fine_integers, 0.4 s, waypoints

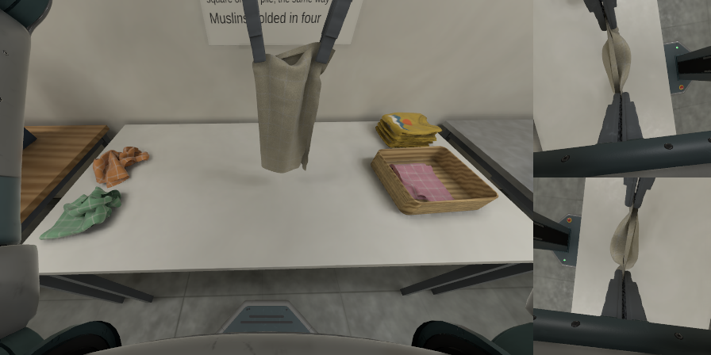R 577 -117 455, -11 21 -97, 99 1 -10, 2. L 575 15 457, -10 -17 -98, -100 2 9, 2. Base. Head 0 49. Camera 134 0 575, 66 0 -75, 0 -100 0
57673,-11661,45489,-20588,-20628,-1102,238,57537,1459,45678,20745,-20999,790,215,0,0,0,-7,8503

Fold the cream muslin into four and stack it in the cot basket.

57614,-11639,45656,-20698,-20588,-1047,449,57489,1573,45756,20802,-20855,694,0,0,15,2,-7,8476
